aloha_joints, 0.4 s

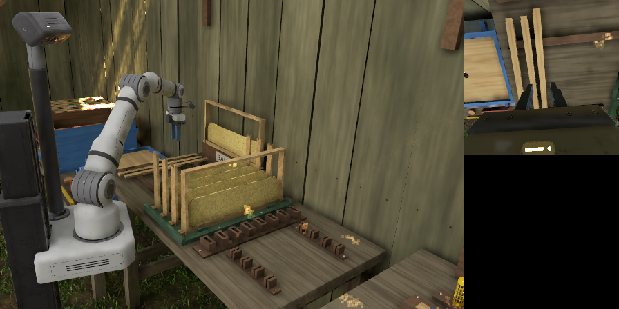R joints -54 42 66 0 72 38, 446 532 166, 0 0 -100, 28 -96 0, 35. Torso joints 400. Base. Camera 65 -1247 748, 33 88 -34, 94 -34 3
[-0.945, 0.724, 1.153, -0.004, 1.263, 0.662, 0.32, 0.400, 0.000, 0.000, 0.000]

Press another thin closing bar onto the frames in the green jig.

[-0.952, 0.720, 1.221, -0.003, 1.200, 0.669, 0.28, 0.400, 0.000, 0.000, 0.000]
